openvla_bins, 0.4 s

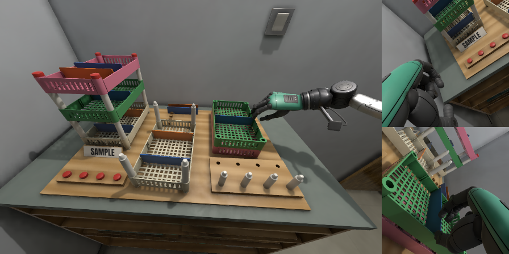R 274 -41 512, -32 39 86, -92 -36 -18, 22, tips 15 28 124, 23 65 125, 6 65 125, -10 40 66, -21 39 59. L -463 115 139, -1 76 64, -5 64 -76, 19, tips 17 -23 107, 17 -71 107, 7 -44 74, -10 -40 66, -21 -39 60. Base. Camera 1296, 1 -76 -64

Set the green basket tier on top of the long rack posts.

128 149 145 128 130 128 57 128 128 128 128 128 128 128 128 128 128 128 128 128 128 128 128 128 128 128 128 128 50 128 128 128 128 128 128 128 128 128 128 128 128 128 128 128 128 128 128
